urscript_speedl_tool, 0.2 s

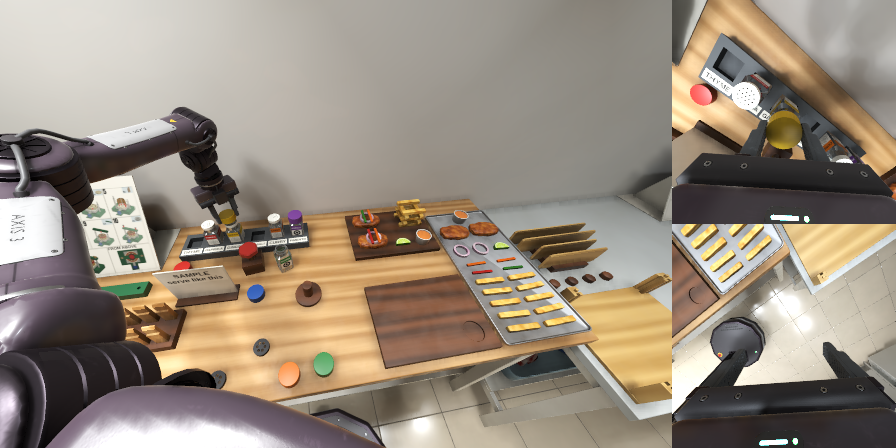R 581 351 32, 0 100 0, 94 0 -34, 110. L -348 484 528, 0 100 0, 73 0 68, 46. Base. Head 20 44. Camera 620, 0 70 71, 100 0 0

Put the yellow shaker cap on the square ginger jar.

speedl(in_tool([-0.001, 0.002, 0.000, 0.00, 0.00, 0.00]), a=5) # right
rq_move(0) # right
speedl(in_tool([0.000, -0.001, 0.008, 0.02, 0.00, -0.02]), a=5) # left
rq_move(158) # left
set_base([0.000, 0.000, 0.00])
set_head([0.00, 0.00])
